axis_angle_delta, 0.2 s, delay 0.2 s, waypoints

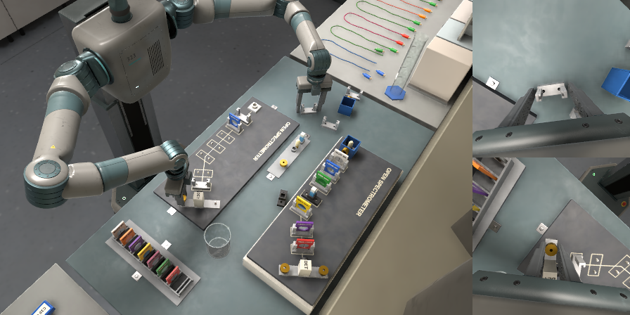R 487 -240 39, -1 0 -100, -50 87 0, 27. L 596 405 9, 0 0 -100, 72 69 0, 79. Base. Camera 1043 -646 1243, -35 45 -82, 78 62 0

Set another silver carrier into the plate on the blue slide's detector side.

right position: 0.0 0.0 -0.3; gripper: 2.1
left position: 0.1 0.1 -0.6; rotation: -0.73 0.63 -0.28 0.6
base: 0.1 0.1 0.0
